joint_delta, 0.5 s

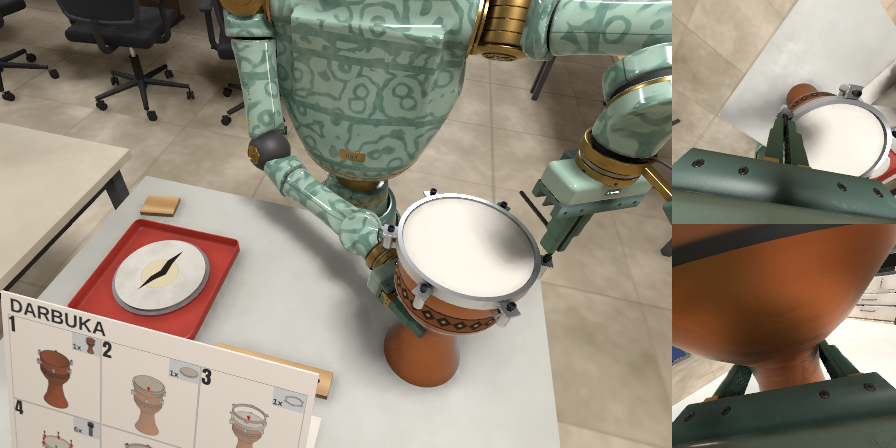R joints 28 -7 -57 75 -24 -12 -138, 486 222 129, 63 77 -10, 77 -63 0, 82. L joints 131 58 -115 102 142 -109 104, 479 323 343, 0 0 -100, 46 -89 0, 4. Torso joints 295. Base. Camera 895 110 732, -68 -12 -72, -23 97 5

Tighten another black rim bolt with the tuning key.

R501500500499500501500490 L503497490503494508545496 B500500500
